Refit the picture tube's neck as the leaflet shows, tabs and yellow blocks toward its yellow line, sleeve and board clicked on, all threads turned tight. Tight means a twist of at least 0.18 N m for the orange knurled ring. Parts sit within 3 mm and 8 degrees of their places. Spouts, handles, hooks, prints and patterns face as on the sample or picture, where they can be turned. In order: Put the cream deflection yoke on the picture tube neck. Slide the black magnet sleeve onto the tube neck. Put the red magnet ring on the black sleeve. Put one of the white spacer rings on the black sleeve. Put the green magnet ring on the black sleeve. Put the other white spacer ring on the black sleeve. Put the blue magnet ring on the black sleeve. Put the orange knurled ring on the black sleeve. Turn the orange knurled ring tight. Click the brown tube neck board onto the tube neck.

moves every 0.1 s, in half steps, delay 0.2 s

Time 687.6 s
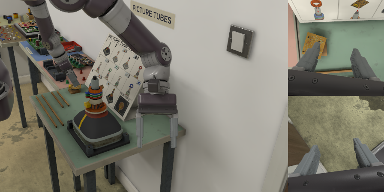C527 R512614398503581441400500494074e458523418 L420656584543589514529501404068e382545550

L491510524502508491500
hold
hold
hold
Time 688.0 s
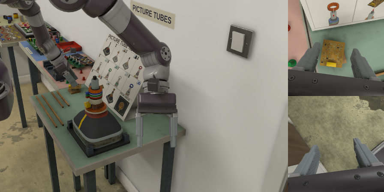C527 R512614398503581441400500494074e458523418 L418661593552585510520499402068e377552553

hold
hold
L500496498
L501496496
hold
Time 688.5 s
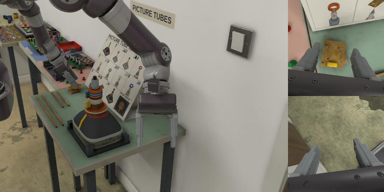C527 R512614398503581441400500494074e458523418 L418661593552585510520500402068e377552553

hold
hold
L498510502500498500500
L499524504500496500500
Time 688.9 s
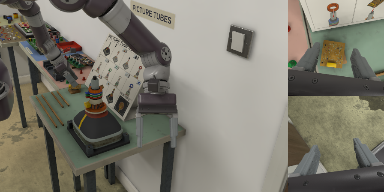C527 R512614398503581441400500494074e458523418 L418661593552585510520500402068e377552553

L501528504
L505522503
L504512499
L500502498
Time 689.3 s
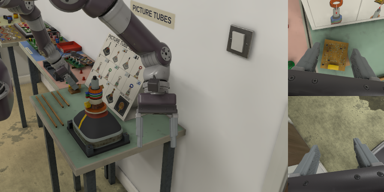C527 R512614398503581441400500494074e458523418 L419666594552585511522500402068e378558553

hold
L498498498500500500460
L500498498500500500460
L500498498500500500460
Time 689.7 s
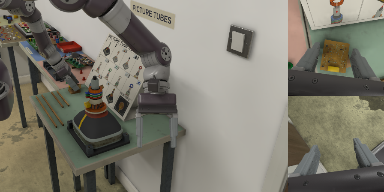C527 R512614398503581441400500494074e458523418 L419667594552585511522500402059e378559553

L500498498500500500490
L500498498502500500490
L500498498502500500490
L500498498500500500500
hold
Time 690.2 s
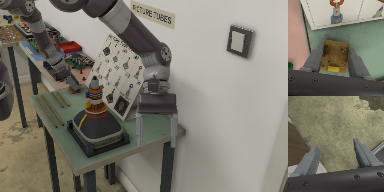C527 R512614398503581441400500494074e458523418 L419667594552585512522500402052e378559553

hold
L499478496
L500458490500500502500
L506444470501502506500
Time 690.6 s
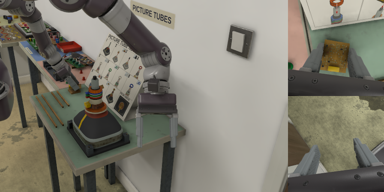C527 R512614398503581441400500494074e458523418 L419667594552585511522500402052e378557553

L513440446501504512500
L519440424502504518500
L518444414500506520500
L520446412500506520500
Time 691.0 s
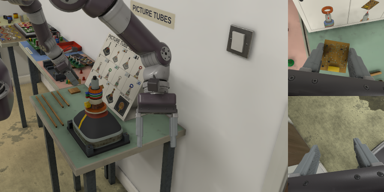C527 R512614398503581441400500494074e458523418 L421655586546588512520503402052e383540548

L520446412500504520500
L518446410500504520500
L518446410498504521500
L517448417498502521500
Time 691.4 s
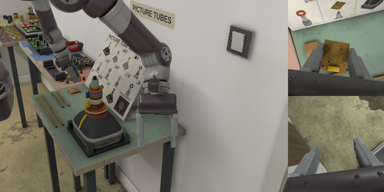C527 R512614398503581441400500494074e458523418 L426643567533594512517507402052e392524535

L516452421500498518500
L518452421500492510500
L521448416500486502500
L522446413499484494500
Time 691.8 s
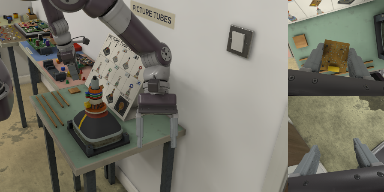C527 R512614398503581441400500494074e458523418 L430632550520597512516509402052e401510523

L522446413500484490500
L525446415499484488500
L525446415501486485500
L527444416501486485500
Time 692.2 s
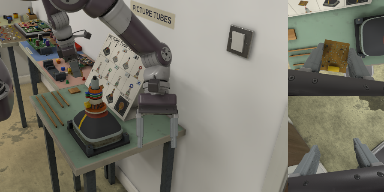C527 R512614398503581441400500494074e458523418 L436620532523596516528509405052e398500506

L527444416501486485500
L527448415501486484500
L528452412501486484500
L528464412503484483500
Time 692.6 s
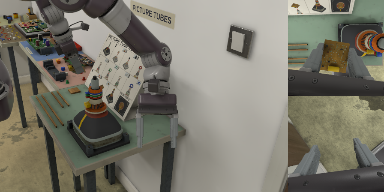C527 R512614398503581441400499494074e458523418 L443608513532593520539506408052e389494490

L532476409504482481500e480508447
L526488421502486481500
L520494442501490485500
L511498467500494492500
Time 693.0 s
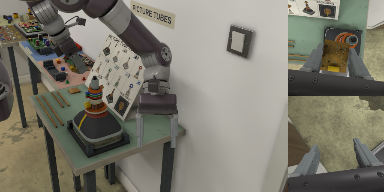C527 R512614398503581441400500494074e458524418 L449601494541587527551503414052e385496478

hold
hold
hold
hold
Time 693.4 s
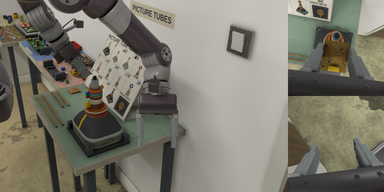C527 R512614398503581441400500494074e458524418 L452601488544585529554500416052e384497476

L496498501
hold
L497500503
hold
L496498501
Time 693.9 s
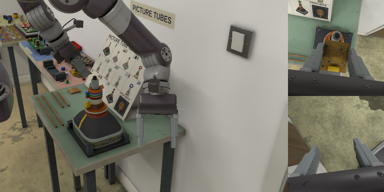C527 R512614398503581441400500494074e458524418 L451601488544585529554500416052e384497476

hold
L503498503
L517500513
L534504523
L546504531
